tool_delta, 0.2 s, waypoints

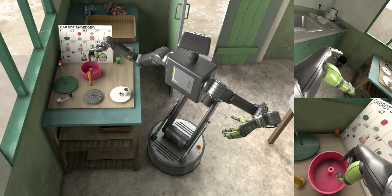R -377 1440 1578, -22 92 -32, -82 0 57, 21, tips 15 22 124, 16 72 125, 6 44 74, -10 40 66, -21 39 60. L 477 1198 832, -71 50 50, 57 -1 82, 96, tips 15 12 123, 21 -106 124, 4 -106 125, -13 -107 122, -28 -104 102. Base. Camera 1575, 2 77 64, 100 -3 0

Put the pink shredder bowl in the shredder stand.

R501499512500500500501t500500500i500500500m500500501r500500501l500500501 L500500500 B500500500
